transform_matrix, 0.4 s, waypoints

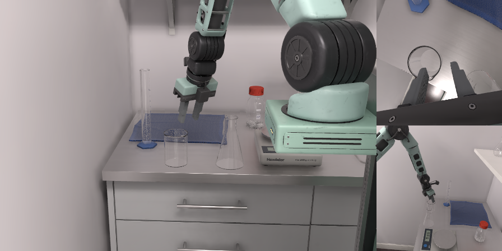R 483 -551 143, 22 -28 -94, -79 -61 0, 38. Camera 416 651 509, 5 -95 -31, -100 -6 0
matrix: 0.572 -0.791 0.216 0.483 -0.741 -0.612 -0.277 -0.551 0.351 -0.002 -0.936 0.143; gripper: 0.038

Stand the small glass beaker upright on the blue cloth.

matrix: 0.573 -0.792 0.213 0.492 -0.743 -0.611 -0.273 -0.567 0.346 -0.002 -0.938 0.084
